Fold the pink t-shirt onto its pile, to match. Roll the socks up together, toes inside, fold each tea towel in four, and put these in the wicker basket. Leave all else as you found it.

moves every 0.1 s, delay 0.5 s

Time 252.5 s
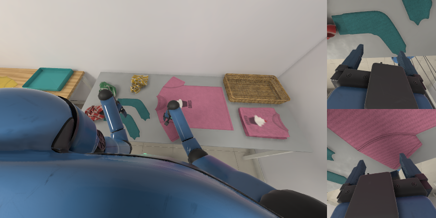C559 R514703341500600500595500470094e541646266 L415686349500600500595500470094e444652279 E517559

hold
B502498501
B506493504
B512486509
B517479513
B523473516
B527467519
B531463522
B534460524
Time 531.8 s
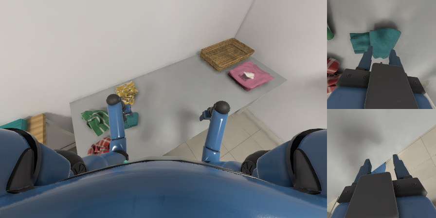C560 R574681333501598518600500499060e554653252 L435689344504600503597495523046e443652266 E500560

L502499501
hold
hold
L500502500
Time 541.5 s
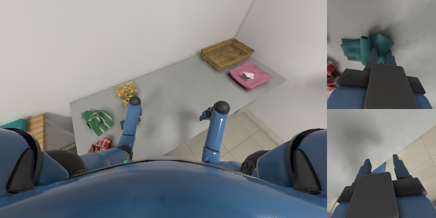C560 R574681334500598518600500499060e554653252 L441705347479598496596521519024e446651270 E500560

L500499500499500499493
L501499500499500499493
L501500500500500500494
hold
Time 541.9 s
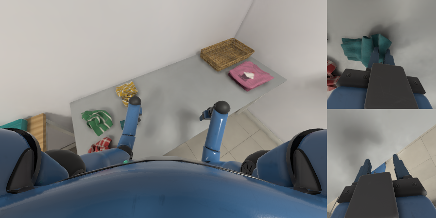C560 R574681334500598518600500499060e554653252 L441705347479598496596521519014e446651270 E500560

L500501499
hold
hold
hold
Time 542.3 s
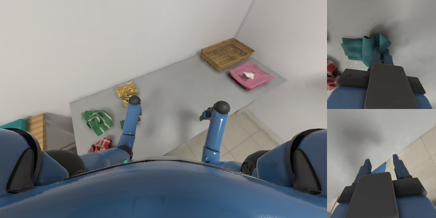C560 R574681333500598518600500499060e554653252 L441704347479598495596521519012e446651270 E500560

hold
L501499500500499498500
L501496500501499496500
L501492500502498493500
L502488500502497490500
L503485501503496488500
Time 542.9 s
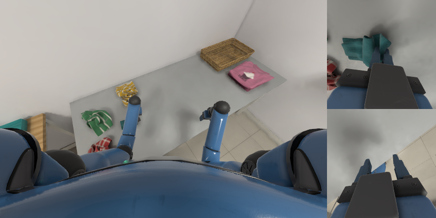C560 R574681334500598518600500499060e554653252 L441704347480598496596521519012e446651270 E500560

L503483501504495487500
L503483500504494486500
L503483500504494486500
L503484499505494486500
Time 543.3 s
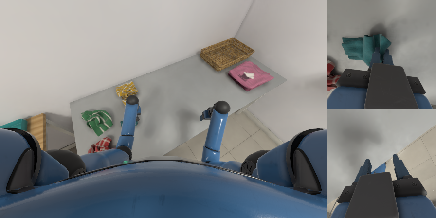C560 R574681333500598518600500499060e554653252 L442700347489599497597511523012e445651269 E500560

L503485499505494486500
L502487499504494487500
L501489499504495490500
L501492499503496493500
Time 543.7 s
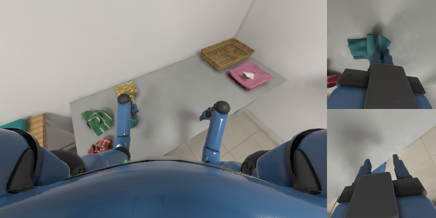C560 R574681333500598518600500499060e554653252 L443692347512599505594487532012e443651267 E500560

L501494499502498495500
L501497499501499497500
hold
hold
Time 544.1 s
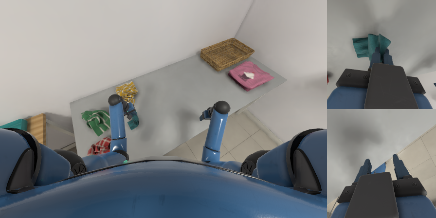C560 R574681333500598518600500499060e554653252 L444687347527595512588470537012e442652264 E500560

hold
hold
L500500500
hold
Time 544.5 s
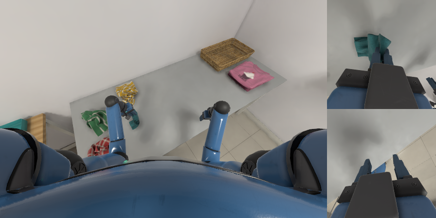C560 R574681333500598518600500499060e554653252 L444686347532594514586465538012e441652263 E500560

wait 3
L500502500500499499500
L500504500501499497500
L500506499502499495500
L499508498503498494500
L498510498504498493500
L497511498505497491500
L497512497505497490500
L496511496505497490500
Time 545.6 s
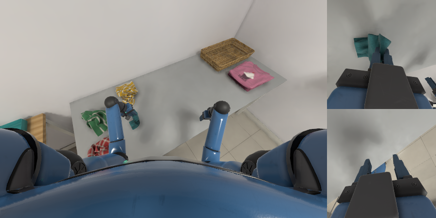C560 R574681333500598518600500499060e554653252 L444688347535592516584462539012e441652262 E500560

L494509495505497491500
L493508495505496491500
L492508495505496491500
L492508494505497491500
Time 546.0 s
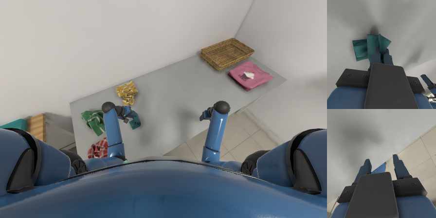C560 R574681333500598518600500499060e554653252 L443693346547585524575447539011e441653257 E500560

L492508495505498492500
L492508496505498493500
L493507496504499494500
L494506496503500495500
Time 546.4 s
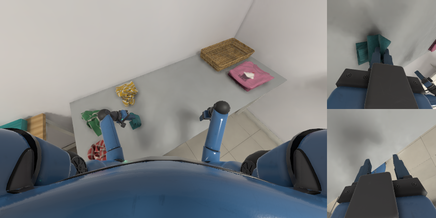C560 R574681333500598518600500499060e554653252 L440696344556577532566436539011e442653253 E500560

L495505498502500497500
L497503499501500498500
L499502499
hold
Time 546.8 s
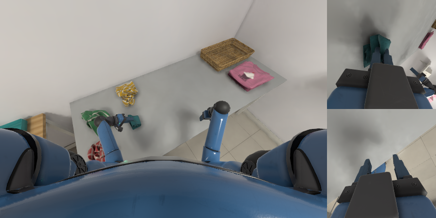C560 R574681333500598518600500499060e554653252 L437700342563567538558426535011e442653252 E500560

hold
hold
hold
hold
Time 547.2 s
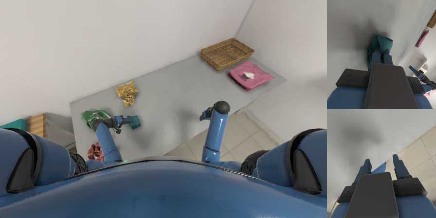C560 R574681333500598518600500499060e554653252 L435701341566564540555423534011e442653252 E500560

hold
L499498499500500500523
L497497499
L496496498
L495495497
L495496496
L494496496
L493496496
L491496495
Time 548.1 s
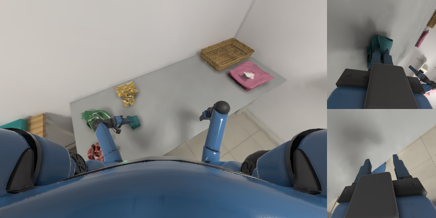C560 R574681333500598518600500499060e554653252 L434700340565564540555424534026e441653252 E500560

L490495494
L491495495
L495497497
hold
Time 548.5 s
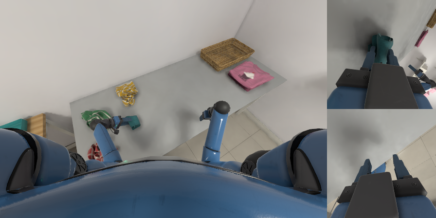C560 R574681333500598518600500499060e554653252 L432699339565564540555423534034e441653252 E500560

hold
hold
hold
hold
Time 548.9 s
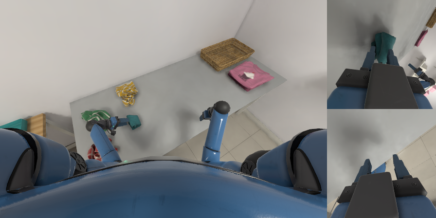C560 R574681333500598518600500499060e554653252 L428697337565564540555423534034e441653252 E500560

hold
L496496498500500500506
L492492496500500501500
L486487494499500502500
L482483493499500503500
L484480496499499506500
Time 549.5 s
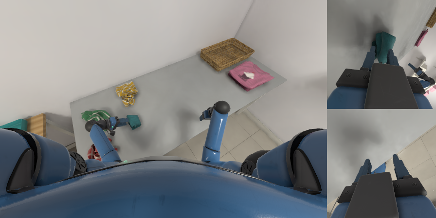C560 R574681333501598518600500499060e554653252 L428697336566564540555423534034e441653252 E500560

L489479501499498510500
L493482507499498514500
L495485511499498515500
L496486514500497516500
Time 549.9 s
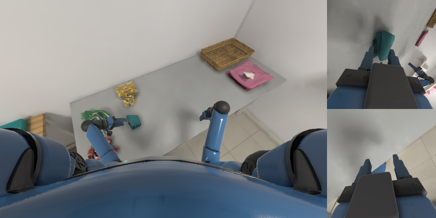C560 R574681333500598518600500499060e554653252 L422692334563567539557425534040e440653253 E500560

L496487516500497516500
L497488517500497515500
L497489519500498515500
L497490521500498516500
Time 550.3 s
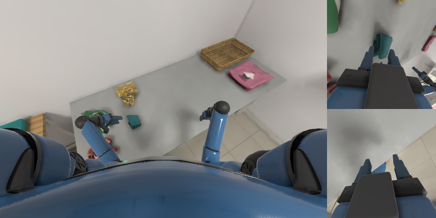C560 R574681334501598518600500499060e554653252 L418684337549578540569438537040e440653253 E500560

L497491522500497516500
L498492524499497515500
L499493527497498513500
L502494532495499509500
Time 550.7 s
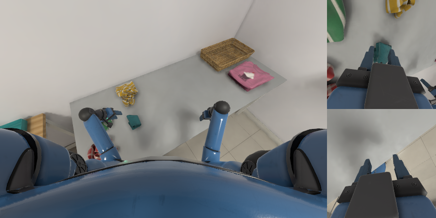C560 R574681334501598518600500499060e554653252 L417678345524588541581459541040e440653255 E500560

L505495536493499506500
L507496538492499504500
L509496539492499503500
L510496539493500503500
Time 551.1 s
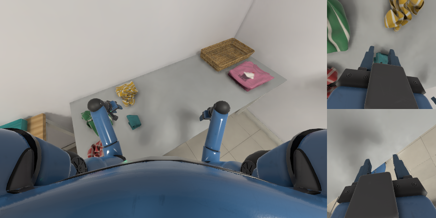C560 R574681334501598518600500499060e554653252 L416675355505592540586476544040e439652263 E500560

L510497537494500503500
L509498533495500502500
L507499528496499502500
L505499520
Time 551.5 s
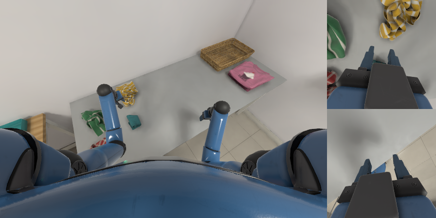C560 R574681333501598518600500499060e554653252 L419673371498596529587488548040e437647282 E500560

L504499513499500501500
L502499506
hold
hold
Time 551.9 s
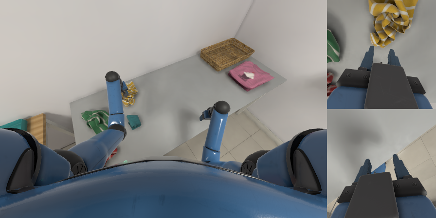C560 R574681333501598518600500499060e554653252 L423673387493598520587496549040e437638298 E500560

hold
hold
L503501500499501500494
L506502501499503501500
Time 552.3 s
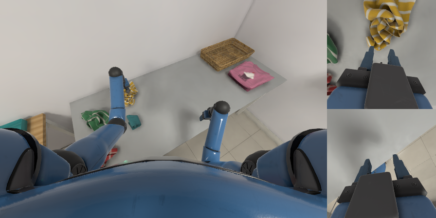C560 R574681333500598518600500499060e554653252 L424672390493598520587497549040e438635302 E500560

L510503502499504501500
L513504502498506501500
L517505503497508502500
L520507504497509503500
L520509504497511503500
